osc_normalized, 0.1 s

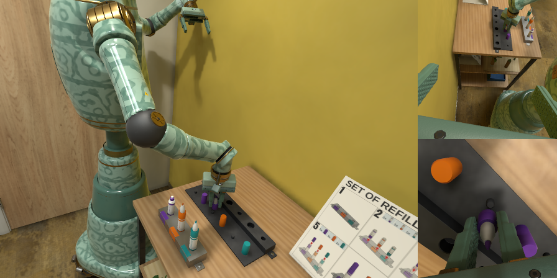R 363 -382 41, 1 -1 -100, -98 21 -1, 23. L 362 243 564, 16 -75 -64, -98 -18 -3, 110. Base. Camera 121 -985 636, 26 85 -46, 97 -23 12

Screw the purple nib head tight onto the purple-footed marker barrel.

[-0.040, -0.006, 0.071, -0.001, -0.001, 0.248, 0.65, 0.000, 0.000, 0.000, 0.000, 0.000, 0.000, -1.00, 0.000, 0.000, 0.000]
